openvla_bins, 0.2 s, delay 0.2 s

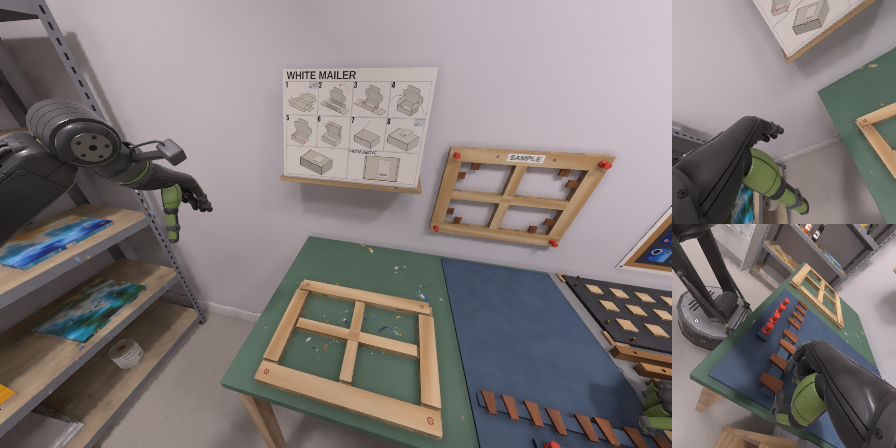R 607 394 414, 0 84 54, -97 -14 21, 15, tips 17 26 106, 17 68 107, 6 44 75, -10 40 66, -21 39 59. L -308 -8 478, 0 84 55, -5 55 -83, 96, tips 15 12 123, 21 -106 124, 4 -106 125, -13 -107 122, -28 -104 102. Base. Camera 589, 0 -84 -54

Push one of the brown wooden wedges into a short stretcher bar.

128 132 131 127 128 129 39 128 128 128 128 128 128 128 128 128 128 128 128 128 128 128 128 128 128 128 128 128 255 128 128 128 128 128 128 128 128 128 128 128 128 128 128 128 128 128 128
